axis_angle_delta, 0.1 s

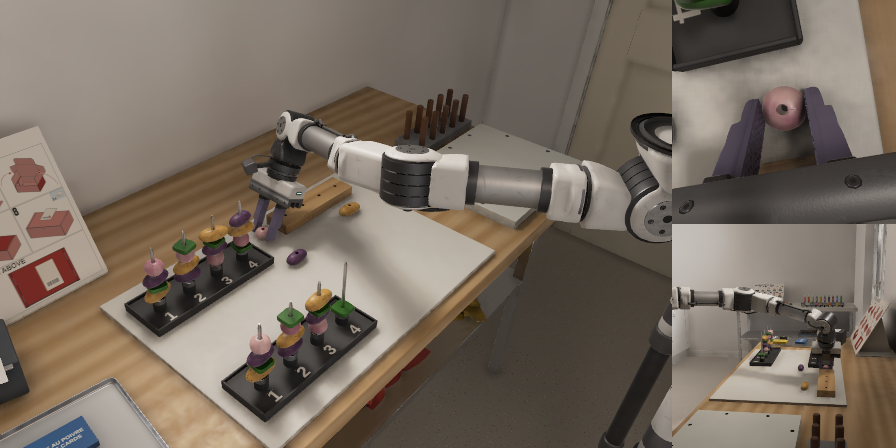R 913 35 849, 9 42 -90, 98 -21 0, 32. Base. Camera 304 924 1643, 36 -73 -58, -88 -47 5

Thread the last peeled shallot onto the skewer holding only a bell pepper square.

position: -0.6 0.3 1.1; rotation: -0.72 0.66 0.22 0.1; gripper: 2.9
base: 0.0 0.0 0.0
